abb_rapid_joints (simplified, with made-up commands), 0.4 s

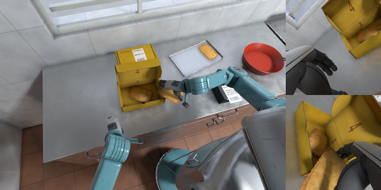R joints 69 26 -63 121 38 -101 55, 461 -71 1019, 2 -10 -99, 95 31 -1, 96, tips 15 -22 117, 22 115 119, 4 115 120. L joints 59 67 -35 132 67 -87 42, 434 272 1086, 0 0 -100, -98 21 0, 50, tips 15 -15 125, 21 -79 125, 5 -79 126. Torso joints 330. Base. Camera 238 288 1777, 35 -27 -89, -59 -81 1
T_ROB_R: MoveAbsJ [68.5,26.4,-63.0,121.2,38.2,-100.8,54.6], v10, fine, tool0;
T_ROB_R: g_MoveTo 96.0;
T_ROB_R: Set_thumb [15.3,-22.3,117.2];
T_ROB_R: Set_index [21.8,115.3,119.1];
T_ROB_R: Set_middle [4.5,115.4,120.0];
T_ROB_L: MoveAbsJ [58.6,66.8,-34.8,132.1,66.8,-87.0,41.8], v10, fine, tool0;
T_ROB_L: g_MoveTo 49.6;
T_ROB_L: Set_thumb [14.5,-14.5,124.7];
T_ROB_L: Set_index [21.4,-79.2,125.3];
T_ROB_L: Set_middle [4.5,-79.0,125.7];
Set_torso [330.4];
Set_base [0.0,0.0,0.0];

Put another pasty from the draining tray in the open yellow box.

T_ROB_R: MoveAbsJ [72.4,13.5,-65.5,100.7,39.3,-88.1,40.5], v300, fine, tool0;
T_ROB_R: Set_thumb [13.8,-18.8,118.2];
T_ROB_R: Set_index [20.9,106.1,122.6];
T_ROB_R: Set_middle [4.8,111.2,121.1];
T_ROB_L: MoveAbsJ [58.6,66.9,-34.8,132.1,66.8,-86.8,41.8], v10, fine, tool0;
T_ROB_L: g_MoveTo 49.9;
T_ROB_L: Set_thumb [14.6,-14.6,124.2];
T_ROB_L: Set_index [21.4,-79.1,125.3];
